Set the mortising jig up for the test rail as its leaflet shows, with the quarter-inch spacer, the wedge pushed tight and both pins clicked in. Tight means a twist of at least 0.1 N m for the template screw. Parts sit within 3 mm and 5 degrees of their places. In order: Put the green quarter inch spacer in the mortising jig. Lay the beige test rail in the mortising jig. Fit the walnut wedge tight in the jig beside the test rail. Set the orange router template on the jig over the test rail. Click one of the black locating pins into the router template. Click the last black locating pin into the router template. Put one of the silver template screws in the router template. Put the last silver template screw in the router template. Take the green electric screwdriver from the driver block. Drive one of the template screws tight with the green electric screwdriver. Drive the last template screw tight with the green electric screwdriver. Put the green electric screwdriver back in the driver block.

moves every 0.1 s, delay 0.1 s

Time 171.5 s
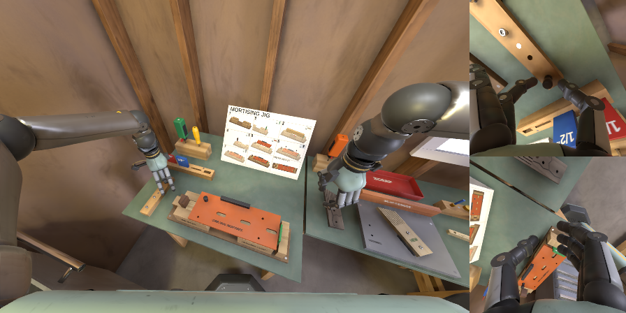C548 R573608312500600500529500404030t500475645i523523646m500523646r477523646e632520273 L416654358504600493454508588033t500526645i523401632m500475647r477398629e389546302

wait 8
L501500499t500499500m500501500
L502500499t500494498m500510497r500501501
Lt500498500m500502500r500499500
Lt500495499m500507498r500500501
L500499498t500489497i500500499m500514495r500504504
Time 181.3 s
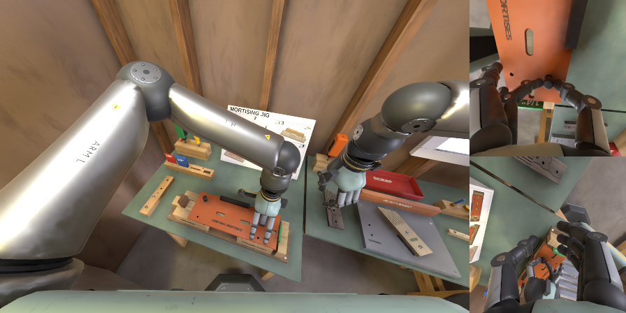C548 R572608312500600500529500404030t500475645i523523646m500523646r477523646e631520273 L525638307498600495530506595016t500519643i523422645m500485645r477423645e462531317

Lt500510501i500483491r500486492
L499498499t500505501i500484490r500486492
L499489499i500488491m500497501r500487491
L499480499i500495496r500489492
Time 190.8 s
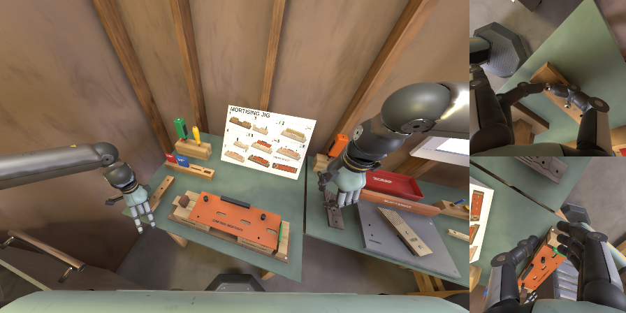C548 R573608313500600500529500404030t500475645i523523646m500523646r477523646e632520273 L406661322503600493458508591011t500516629i523400631m500487631r477400632e367551277

Lt500497500m500505500
Lt500500499m500501499
Lt500499498i500500499m500504497r500500499
Li500503503r500503503
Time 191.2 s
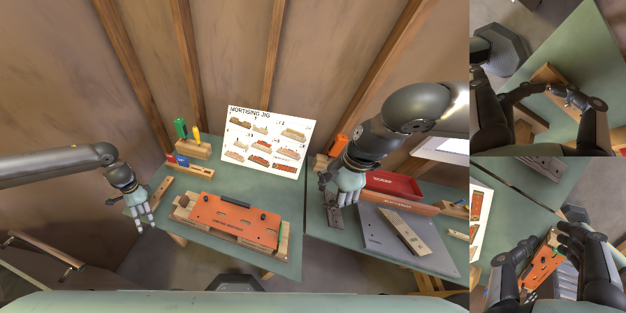C548 R573608313500600500529500404030t500475645i523523646m500523646r477523646e632520273 L406661322503600493458508591008t500515629i523400631m500489631r477400632e367551277

Lt500497498i500505504m500506497r500505504
Lt500497499i500505504m500505498r500504503
Li500504503r500504503
Li500504503r500504503
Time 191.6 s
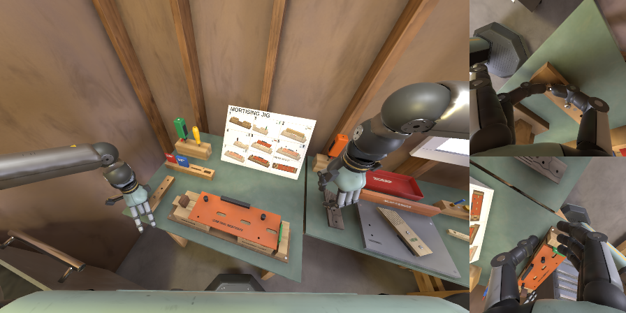C548 R573608313500600500529500404030t500475645i523523646m500523646r477523646e632520273 L406661322503600493458508591006t500515628i523405636m500491630r477406636e367551277

Lm500503499r500504503
L500497499i500501501r500502501
L500494499r500499500
L500492499i500499499m500504498
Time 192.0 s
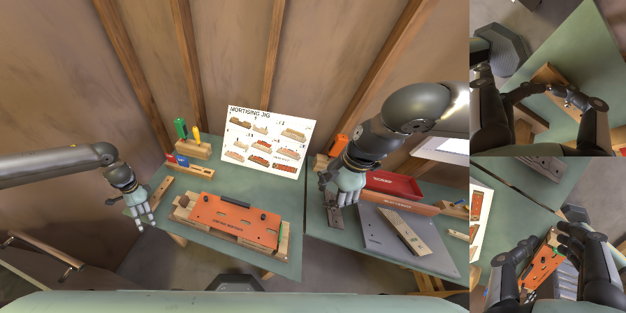C548 R573608313500600500529500404030t500475645i523523646m500523646r477523646e632520273 L406660322503600493458508591007t500514628i523408638m500490631r477410639e367551277

L500491499r500501500
L502489498r500500499
L505485498500502500500
L512480496500504500500t500498500m500503498
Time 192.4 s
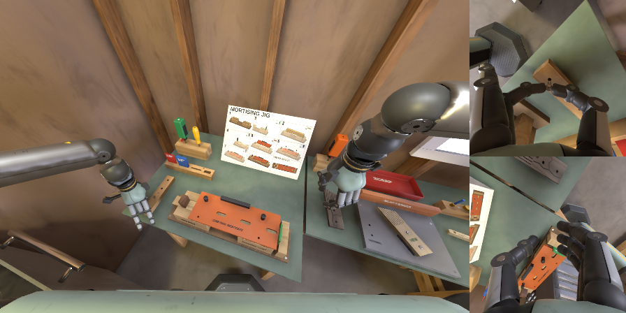C548 R573608313500600500529500404030t500475645i523523646m500523646r477523646e632520273 L406656322503600493459508591006t500514628i523411640m500490631r477412641e366550275

L522474494500506500500t500499500i500495496r500494496
L531471491500507500500i500494496r500493495
L537470490500507500500
L539471487499508500500i500494496r500495496e511485517
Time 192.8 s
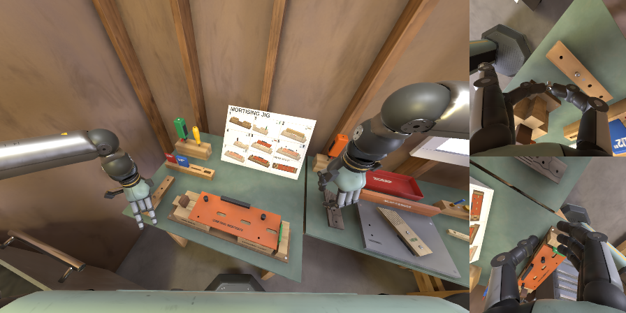C548 R573608313500600500529500404030t500475645i523523646m500523646r477523646e632520273 L417645320503600493467508594007t500515629i523409639m500490630r477408638e367547276

L540474487499508500500e517479522
L542477486500507500500t500498499r500497498e521476524
L543479485500507500500e522478524
L543484484499507499500m500503499
